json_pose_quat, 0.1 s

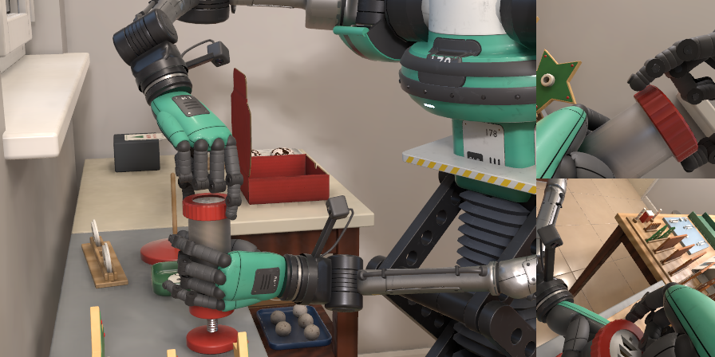R 485 -36 189, -1 -1 -100, -11 99 -1, 49, tips 15 3 125, 15 90 126, 6 44 74, -10 40 66, -21 39 60. L 513 -70 128, 54 -82 19, -82 -56 -10, 5, tips 22 -26 126, 24 -56 122, 6 -37 103, -10 -35 100, -28 -75 110. Camera 967 813 453, -54 -81 -24, -83 56 -1
{"right": {"position": [0.485, -0.036, 0.189], "rotation": [0.004, 0.057, -0.998, 0.004], "gripper": 0.049, "thumb": [0.015, 0.003, 0.125], "index": [0.015, 0.090, 0.126], "middle": [0.006, 0.044, 0.074], "ring": [-0.010, 0.040, 0.066], "little": [-0.021, 0.039, 0.060]}, "left": {"position": [0.513, -0.070, 0.128], "rotation": [0.333, 0.544, -0.331, 0.695], "gripper": 0.005, "thumb": [0.022, -0.026, 0.126], "index": [0.024, -0.056, 0.122], "middle": [0.006, -0.037, 0.103], "ring": [-0.010, -0.035, 0.100], "little": [-0.028, -0.075, 0.110]}}

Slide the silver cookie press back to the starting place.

{"right": {"position": [0.485, -0.035, 0.189], "rotation": [0.005, 0.298, -0.955, 0.004]}, "left": {"position": [0.513, -0.070, 0.129], "rotation": [0.333, 0.546, -0.332, 0.694], "gripper": 0.000, "thumb": [0.022, -0.042, 0.123], "index": [0.022, -0.047, 0.119], "middle": [0.007, -0.031, 0.094], "ring": [-0.009, -0.029, 0.092]}}
